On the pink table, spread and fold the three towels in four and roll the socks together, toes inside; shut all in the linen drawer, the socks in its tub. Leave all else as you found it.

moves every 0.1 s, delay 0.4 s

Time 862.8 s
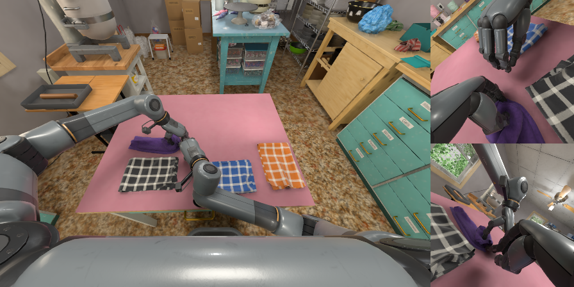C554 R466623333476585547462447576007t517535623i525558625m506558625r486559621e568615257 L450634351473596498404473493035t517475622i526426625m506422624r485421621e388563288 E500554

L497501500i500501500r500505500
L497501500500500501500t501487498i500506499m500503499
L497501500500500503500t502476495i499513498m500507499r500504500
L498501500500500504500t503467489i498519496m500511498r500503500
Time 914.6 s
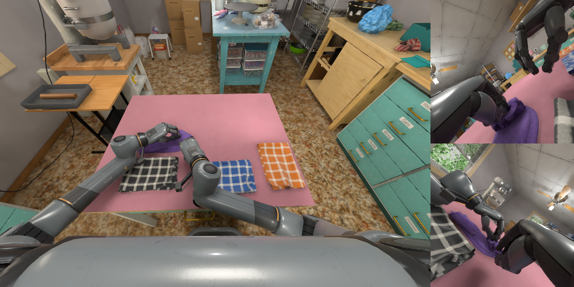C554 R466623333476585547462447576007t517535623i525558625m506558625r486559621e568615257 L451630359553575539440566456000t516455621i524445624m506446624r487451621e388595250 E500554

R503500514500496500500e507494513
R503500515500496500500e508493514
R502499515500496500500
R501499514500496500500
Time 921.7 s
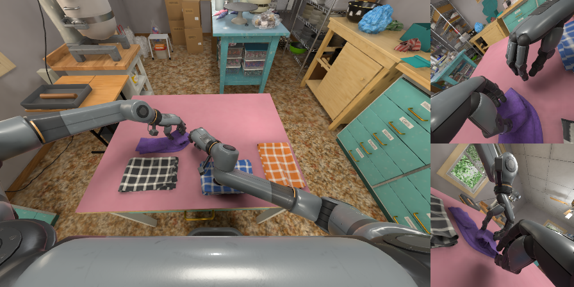C554 R474625345467585542447447566007t517535623i525559625m506558625r486559621e582607267 L452629360499600499425499434036t517479623i526427624m506427624r485427621e382551282 E500554

Lm500499500
hold
L500501500
hold
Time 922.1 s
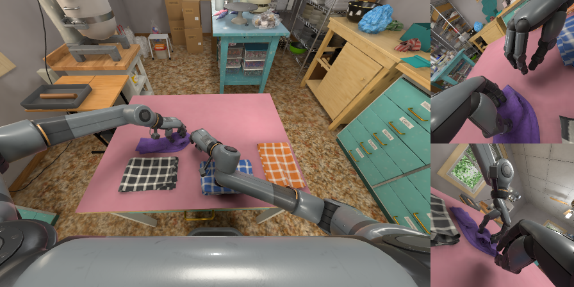C554 R475625344467585542447447566007t517535623i525559625m506558625r486559621e582607266 L452632360499600499425499434036t517479623i526427624m506428624r485427621e382553283 E500554

R501500500
hold
R500500500 L500500499500500499500t500502500i500498500m500497500r500497500
L499501499501500498500i500497500
L498502499502500498500t500503501i500496501m500495501r500497500
L498501498502500498500t500502500i500496500m500496501r500498500
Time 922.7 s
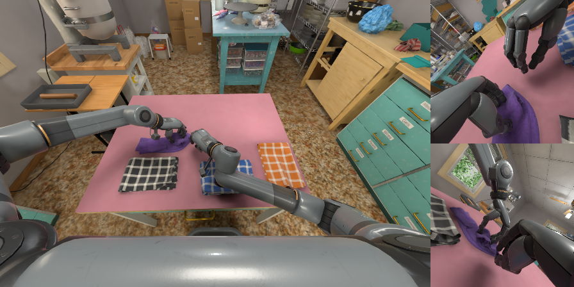C554 R475625344467585542447447566007t517535623i525559625m506558625r486559621e583607266 L452633360499600499425499434036t516480623i526427624m506427624r485427621e382553283 E500554

L499501498i500497500
L499501499501500499500m500498500
hold
hold
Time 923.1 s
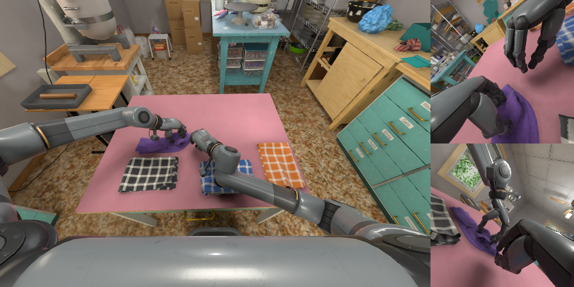C554 R475625344467585542447447566007t517535623i525559625m506558625r486559621e583607266 L452633359501600501425502434042t516482624i526424625m506423625r485424621e381554281 E500554

Li500501500m500500501
Lm500501500r500503500
L501500501t501489499i500506499m500503499r500504500
Lt502478496i499512498m500506498
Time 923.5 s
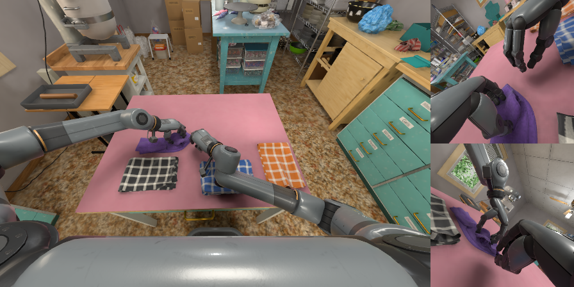C554 R475625344467585542447447566007t517535623i525559625m506558625r486559621e583607266 L451633359503600503425504434044t516482623i526422625m506421625r485423621e381554280 E500554

Lt503472492i499515497m500508498r500503500
Lt502479494i499513498m500508499r500504500
Lt501492498i499507499m500507499r501506500
Lt500501501i500503500m500504500r501506500
L501500500t499503502r500505500
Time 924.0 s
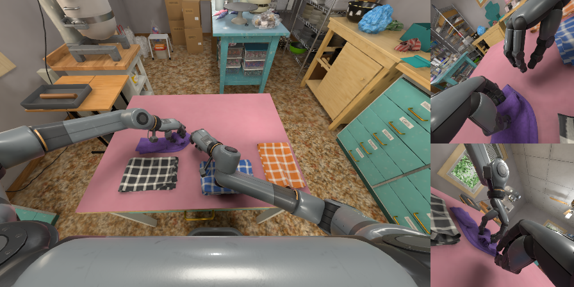C554 R475625344467585542447447566007t517535623i525559625m506558625r486559621e582607266 L452633359503600503425504434016t518463620i525433623m506427623r485428621e381554280 E500554

Lt499503502i500502500m500502501r500504500
Lr500503500
Lt500498500i500503500m500503500
L500500500t501489497i499508499m500505499r500502500
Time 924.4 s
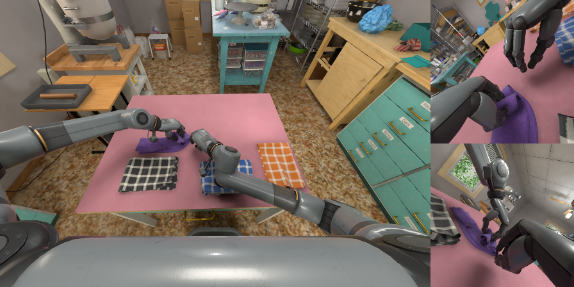C554 R475625344467585542447447566007t517535623i525559625m506558625r486559621e583607266 L452633359503600503425504434009t518460620i525436623m506433623r486434621e381554280 E500554

Lt502486495i499509498m500506499r500502500
L501500501t502481492i499513496m500508498r500503500
Lt503480490i499515494m500508497r500503500
Lt503477489i499516494m500509497r500503500
Li499517494
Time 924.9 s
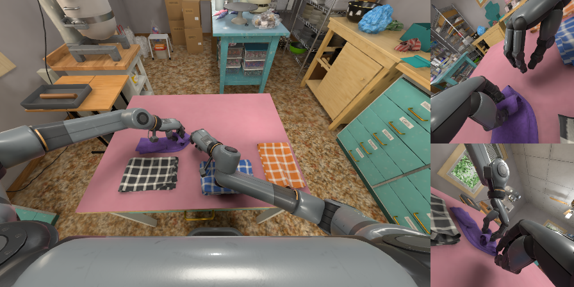C554 R475625344467585542447447566007t517535623i525559625m506558625r486559621e583607266 L452633359503600503425504434005t518459621i525438624m506436624r486438621e381554280 E500554

Lr500502500
Lt503476488i499518493m500509497r500502500
Li498519493r500502500
hold
Lt503475487m500510496
Lr500502500
hold
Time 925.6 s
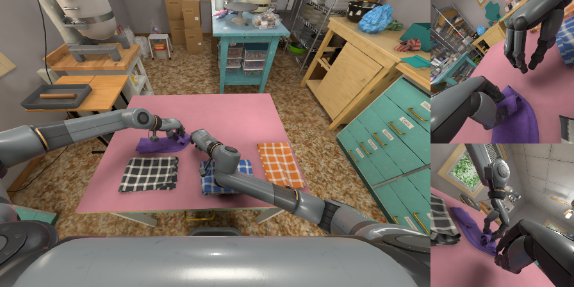C554 R475625344467585542447447566007t517535623i525559625m506558625r486559621e583607266 L452633359503600503425504434003t518458621i525439624m506439624r487443621e381554280 E500554

hold
Lt504474487
hold
L499501500i498519492m500510496
Li498520492
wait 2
L500500500501500499500
L500499500502500497500
L500497500504500495500
L500496500506500494500
L501496501507500493500
L502497501507500492500
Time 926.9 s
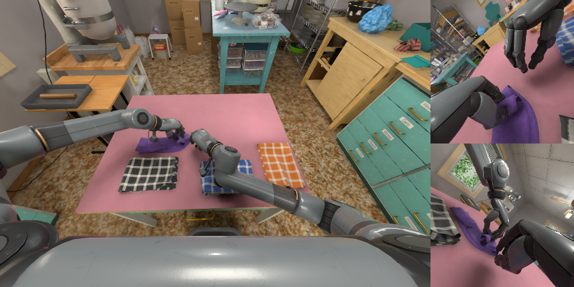C554 R475625344467585542447447566007t517535623i525559625m506558625r486559621e582607266 L452633359504600504425505434003t518458621i525439625m506439624r487444622e380555279 E500554

L502498502507500491500
L502499503507500491500t503474487
L503499503508500492500r500501499
L504500503508500492500
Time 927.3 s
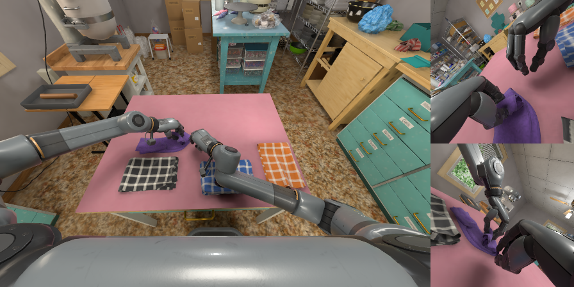C554 R475625344467585542447447566007t517535623i525559625m506558625r486559621e583607266 L453631360514598512426518435002t518458621i525439625m506439624r487444621e378560274 E500554

L504500504508500491500m500511496r500501500
L504501505508500491500
L506501505507500492500m500511495
L506501505507500492500i498522492
